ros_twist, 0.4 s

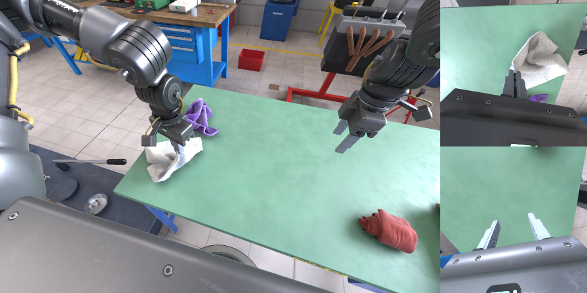R 503 -224 1011, 0 0 -100, -100 6 0, 60. L 392 224 955, 0 0 -100, 30 95 0, 2. Base. Head 15 52. Camera 123 20 1368, 59 16 -79, 26 -97 0

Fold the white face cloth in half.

right_twist: {linear: {x: 0.000, y: 0.000, z: 0.000}, angular: {x: 0.00, y: 0.00, z: 0.00}}
right_gripper: {position: 0.060}
left_twist: {linear: {x: 0.046, y: -0.039, z: 0.153}, angular: {x: 0.00, y: 0.00, z: -0.54}}
left_gripper: {position: 0.000}
cmd_vel: {linear: {x: 0.000, y: 0.000}, angular: {z: 0.000}}
head: {pan: 0.00, tilt: 0.00}
